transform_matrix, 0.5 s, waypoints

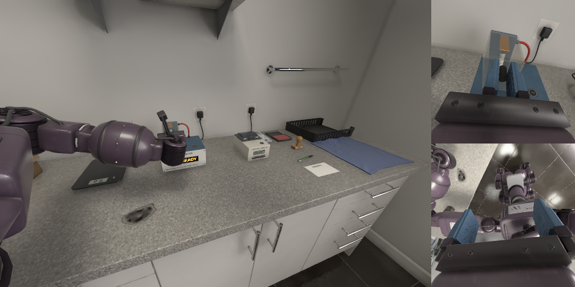R 451 84 532, 0 0 -100, 0 -100 0, 94. L 639 456 177, 70 71 -6, 71 -71 1, 16. Camera 228 41 412, 80 41 -45, 46 -89 0
right matrix: 1.000 0.001 -0.001 0.451 0.001 -1.000 0.001 0.084 -0.001 -0.001 -1.000 0.532; gripper: 0.094
left matrix: 0.033 0.709 0.705 0.639 0.051 -0.705 0.707 0.456 0.998 0.012 -0.059 0.177; gripper: 0.016

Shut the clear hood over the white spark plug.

right matrix: 1.000 0.001 -0.001 0.452 0.001 -1.000 0.001 0.085 -0.001 -0.001 -1.000 0.532
left matrix: 0.033 0.709 0.705 0.641 0.050 -0.705 0.707 0.457 0.998 0.012 -0.059 0.174; gripper: 0.014
